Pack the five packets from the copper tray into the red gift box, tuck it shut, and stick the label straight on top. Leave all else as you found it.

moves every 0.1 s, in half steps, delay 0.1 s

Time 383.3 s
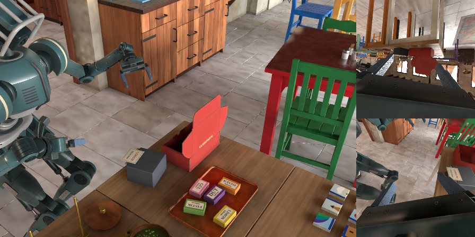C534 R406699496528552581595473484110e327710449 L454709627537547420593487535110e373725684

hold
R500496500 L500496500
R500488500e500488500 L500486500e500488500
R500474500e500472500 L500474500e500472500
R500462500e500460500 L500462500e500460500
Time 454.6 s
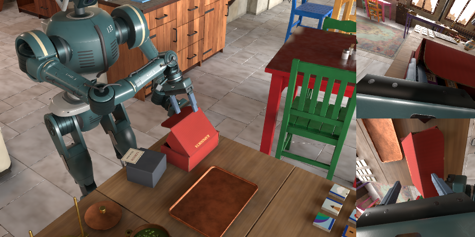C534 R510694541535591477425542551080e440655501 L524716558581525448447493415002e474696661

R488522493500492500500 L470502501505492497500
R493516496500494500500 L456494513
R497506497 L450486526
L448482538503500500500e482480537
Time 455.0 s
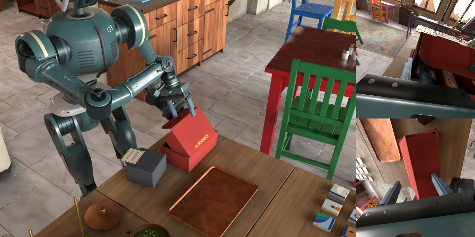C534 R508697540536591478423542548080e437658498 L518715559584526451451496413018e470698660

L453480541503502500500
L485474550503504500500
L524472553506506499500
L560476531518520500500
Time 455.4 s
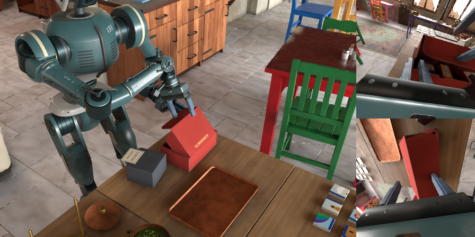C534 R508697540536591478423542548080e437658498 L511711569583527450449498414018e468692669

L580482504533534501500e625396528
L591486481540542502500e638384505
L588492472540542505500e621386488
R500504500 L582498464541542507500
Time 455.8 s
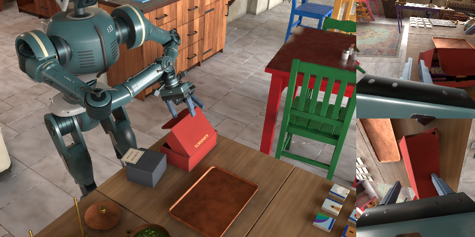C534 R508697540536591478423542548080e437658498 L527707569569540439430515430018e490672676

R499506502 L576502459538540508500
R497510503 L563508451534538510500
R497510503 L554512444532538511500
R499510502 L542516433531540513537
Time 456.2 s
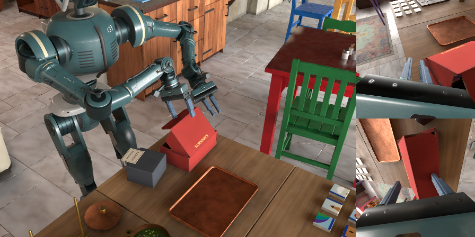C534 R508699540536591478423542547080e437658498 L543709560548560436413525458018e506659670

R497508500 L531522422531546513500
R496510502 L516528412533550514500
R496510502 L500532409531552515500
R497508500 L484534409529552516500
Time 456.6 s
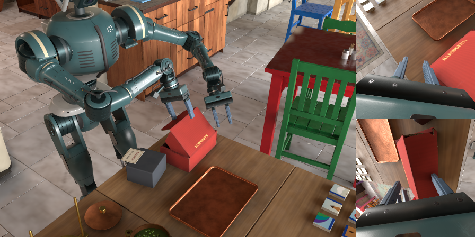C534 R507700540536591478423542548080e436659498 L548714544521577440403522494044e516664652

R500506500 L471538416526552516500
R500504500 L461538424524552515500
L458536437521546512500
L459532453516540508500
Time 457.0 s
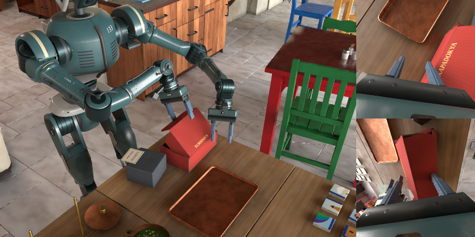C534 R507701540536591478423542548080e436660498 L542721527491588453406508533055e520669626

L463528469512532507500
R500504500 L469522485509522505500
R501512498 L478510498
R501522498500500500490 L488504505
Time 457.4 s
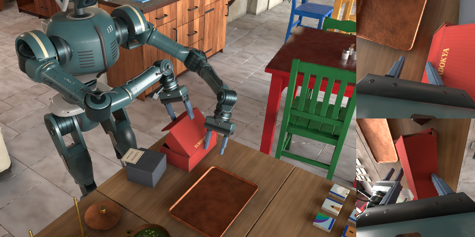C534 R507701540536591478423542548080e436660498 L535727521478591464415500552055e519670611

R501530498
R503534500500500500481
R503536500e496508502
R503532500498500499485 L499502502
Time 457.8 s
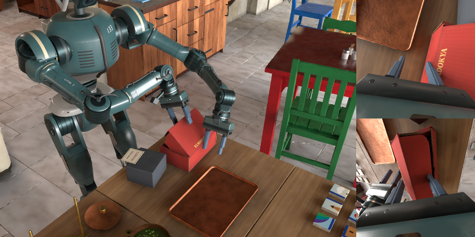C534 R507707540535591478422542548058e435662498 L534726522478591464415500552055e519670611

R501528498
R503522497
R504514495
hold
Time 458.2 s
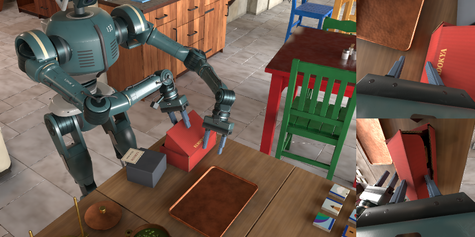C534 R507712541536590478423543547047e435664499 L534726522478591464415500552055e519670611

R503506497500500500497
R503504497500500500496
hold
R500508497
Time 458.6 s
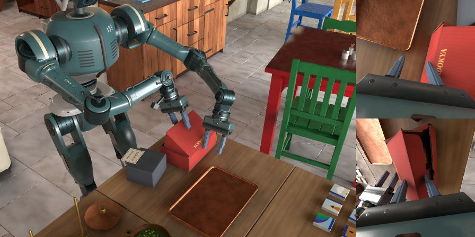C534 R507712540537590478423543547044e435664499 L534726522478591464415500552055e519670611

hold
hold
hold
R500500500500500500500 L500500500
hold
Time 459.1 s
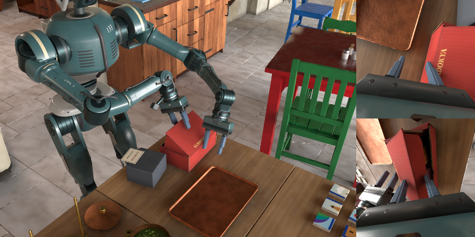C534 R507712540537590478423543547044e435664499 L534726522478591464415500552055e519670611

hold
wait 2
R501510498502502501504
R500518497500504503500
R496526499
